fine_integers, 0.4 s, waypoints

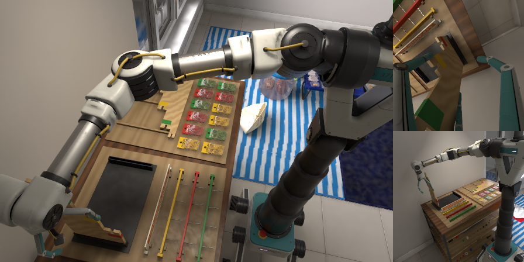R 423 -716 253, -16 -1 -99, 50 -86 -7, 133, tips 0 -79 200, 52 30 202, -68 41 199. Base. Camera 604 -345 1020, -61 -10 -79, -21 98 4
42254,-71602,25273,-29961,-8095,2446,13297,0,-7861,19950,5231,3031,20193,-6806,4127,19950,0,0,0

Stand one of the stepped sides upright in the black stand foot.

42741,-71707,24409,-29944,-8099,2627,11713,0,-6714,20102,5244,3052,20188,-5447,2544,20160,16,50,3
